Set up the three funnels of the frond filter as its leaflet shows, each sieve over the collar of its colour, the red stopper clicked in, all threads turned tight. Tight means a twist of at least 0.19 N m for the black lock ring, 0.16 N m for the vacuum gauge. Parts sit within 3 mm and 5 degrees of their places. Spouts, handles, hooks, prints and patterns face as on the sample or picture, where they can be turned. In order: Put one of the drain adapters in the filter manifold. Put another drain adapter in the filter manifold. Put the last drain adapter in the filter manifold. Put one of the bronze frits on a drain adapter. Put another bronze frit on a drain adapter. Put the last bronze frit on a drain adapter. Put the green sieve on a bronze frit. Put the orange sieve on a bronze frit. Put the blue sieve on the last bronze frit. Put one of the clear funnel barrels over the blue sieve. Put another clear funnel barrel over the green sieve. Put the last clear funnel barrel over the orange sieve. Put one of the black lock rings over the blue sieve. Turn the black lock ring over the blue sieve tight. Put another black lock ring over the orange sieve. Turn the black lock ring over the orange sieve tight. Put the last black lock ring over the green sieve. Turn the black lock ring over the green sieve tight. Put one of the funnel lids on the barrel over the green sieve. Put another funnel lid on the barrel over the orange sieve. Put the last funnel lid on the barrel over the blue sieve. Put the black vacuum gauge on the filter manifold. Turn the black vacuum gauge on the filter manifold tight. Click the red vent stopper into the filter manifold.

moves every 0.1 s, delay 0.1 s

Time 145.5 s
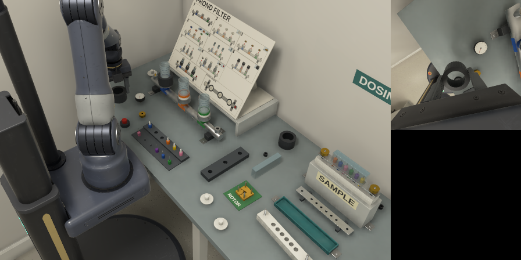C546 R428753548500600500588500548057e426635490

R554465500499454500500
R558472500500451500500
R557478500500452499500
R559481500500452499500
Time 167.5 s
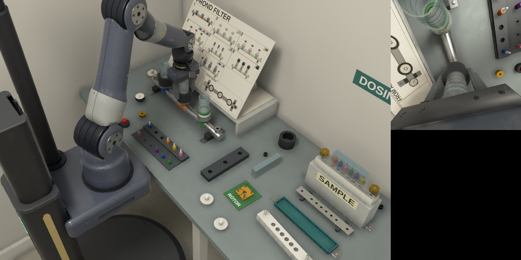C546 R487756547500600500415500448057e451640496

R497499500500553500500
R498499500500550500500
R498499500500532500500
hold
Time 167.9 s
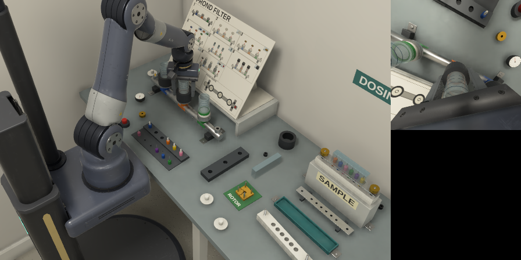C546 R487756547500600500403500524057e451640496

hold
hold
R500499499500500500500
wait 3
R499499500500494500510
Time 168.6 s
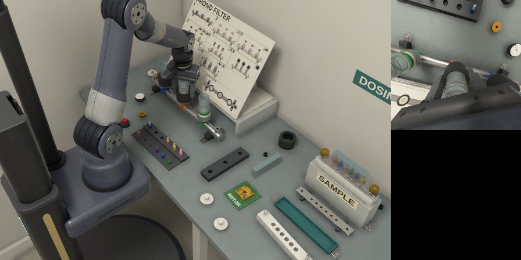C546 R487756547500600500406500534057e451640496

R498499500500485500509
R498499500500471500500
R500499499500459500500
R500499499500453500500
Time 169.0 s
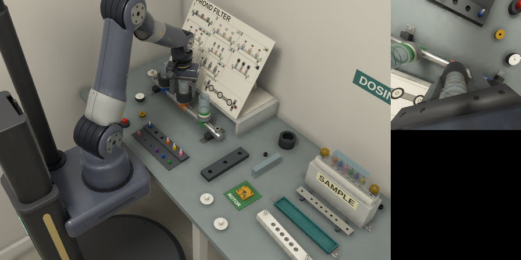C546 R486756547500600500401500512066e451640496

R500500499500452500500
R500500499500451500500
R500499499500452500500
R500499499500452500500
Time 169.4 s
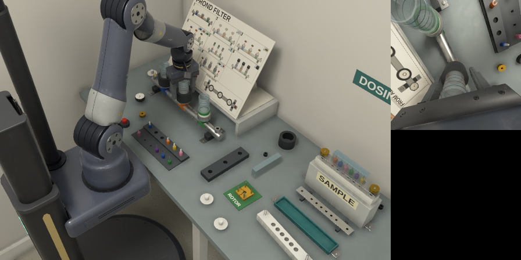C546 R487756547500600500418500443066e451640496

R500500499500452500500
R500500499500452500500
R500499499500451500500
R500499499500453500500
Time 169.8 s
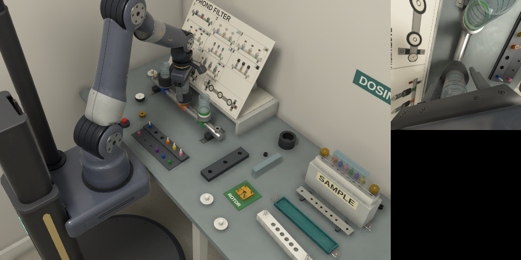C546 R487756547500600500477500403066e451640496

R500499499499452500500
R500500499499452500500
R500500499500455500500
R500499499500472500500
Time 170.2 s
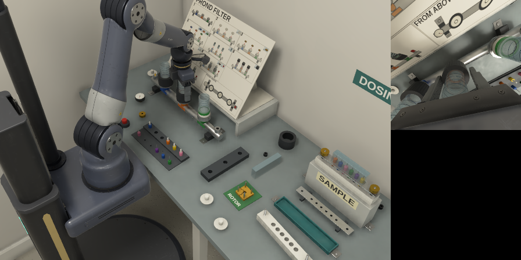C546 R487756547500600500554500416066e451640496

hold
hold
hold
R500500499500503500484
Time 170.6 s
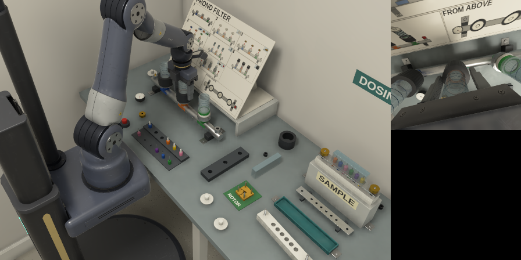C546 R487756547500600500567500426066e451640496

R500500499500509500500
R500500500501526500500
R499499500501544500500
R500499500501551500500
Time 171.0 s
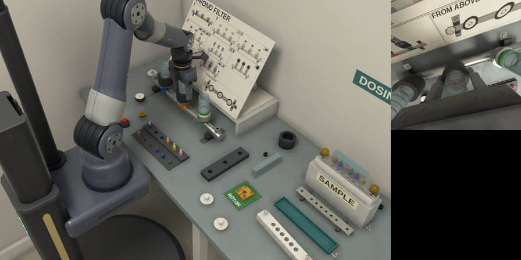C546 R487756547500600500552500414058e451640496

R500499499501553500500
R500499499501554500500
R500499499501554500500
R500499498501554500500
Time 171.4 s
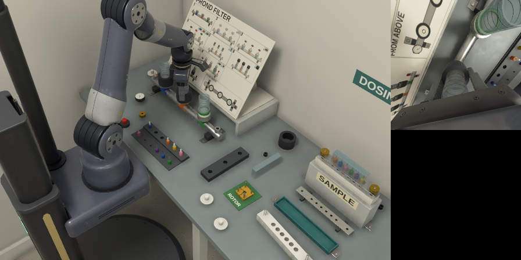C546 R487756548500600499467499406058e451641496

R500499498501552499500
R500499498501543499500
R499499497501531499500
R499499497501517499500
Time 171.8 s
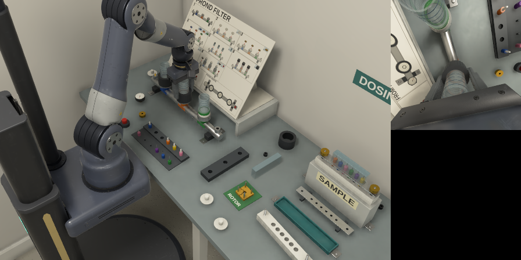C546 R487756548499600500417499444058e451641496

hold
R499499497500502499500
hold
hold
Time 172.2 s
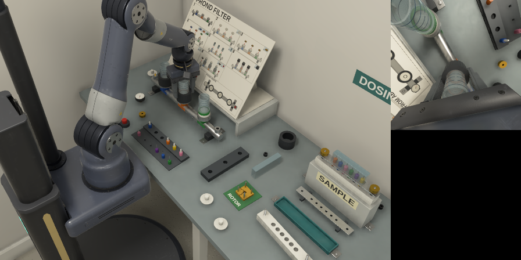C546 R487756548499600500410499457058e451641496

R500499499500500500500
hold
hold
hold
R500499499500500500513
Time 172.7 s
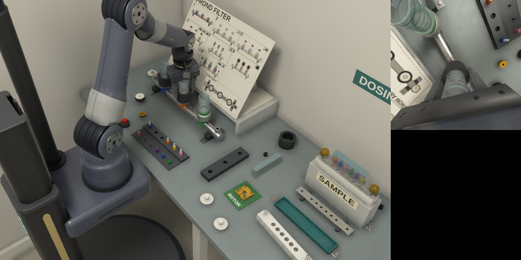C546 R487756548499600500410499457058e451641496

hold
hold
hold
hold
R499494498500500499500
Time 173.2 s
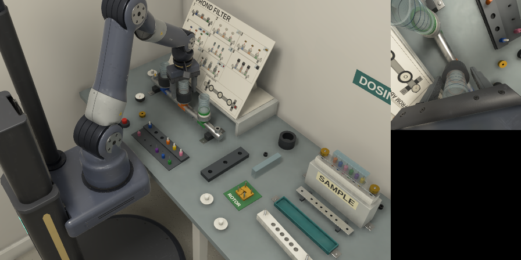C546 R487756548499600500410499457071e451641496

R499486497
R500471495500497500500
R504458494500493500500
R513453484500489500500
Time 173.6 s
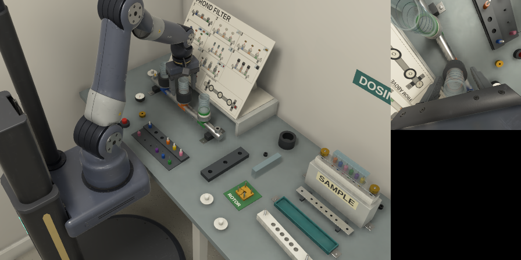C546 R487747547500600500411500454071e447637490

R522458472500485500500
R530473461500481500500
R536488454500478500500
R539501452499476500500
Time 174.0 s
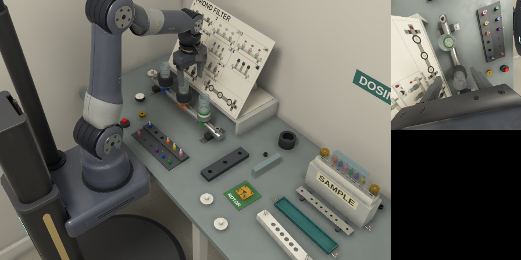C546 R495732536500600501423501437071e445634481

R541507453499474500500
R543511457499471500500
R546512462500470500500
R552512467500469500500
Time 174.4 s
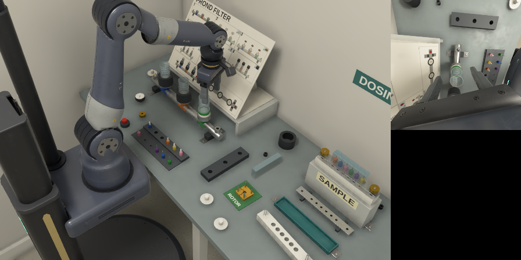C546 R513734516500600500453500412071e451634476

R555512473499468500500
R558513481499468499500
R560513488500468499500
R561513494500469500500
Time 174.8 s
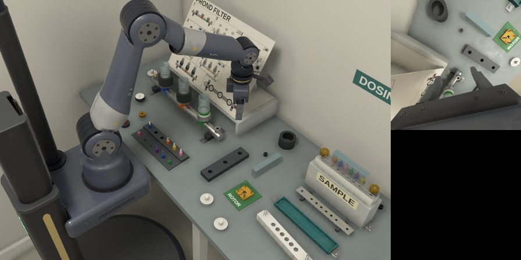C546 R536739504500600500498500400071e467641477

R561514499500471500500
R559519501500473499500
R555525501500475499500
R546533501500476499500
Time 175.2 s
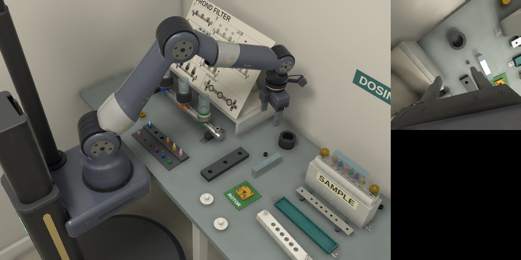C546 R562746502499600500541501409071e488656479

R534538501500479499500
R519532501500483499500
R508524501500486499500
R501512501500491499500
